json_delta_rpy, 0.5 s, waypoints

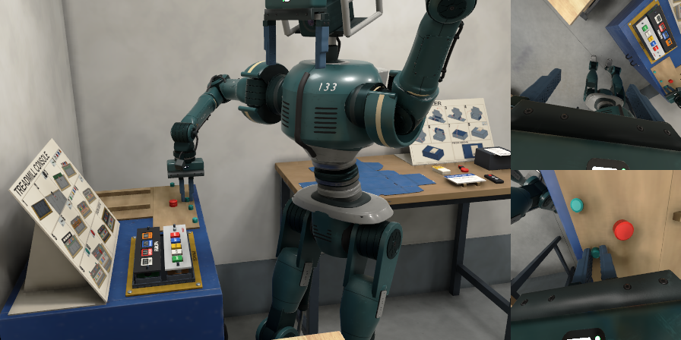R 207 -409 921, 0 0 -100, 82 -58 0, 14. L 379 172 1385, 0 0 -100, 0 -100 0, 110. Base. Camera 1129 798 1472, -68 -67 -30, -70 72 -2

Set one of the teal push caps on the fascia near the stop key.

{"right": {"position": {"x": 24.7, "y": 23.0, "z": 56.7}, "grip": 0.00}}
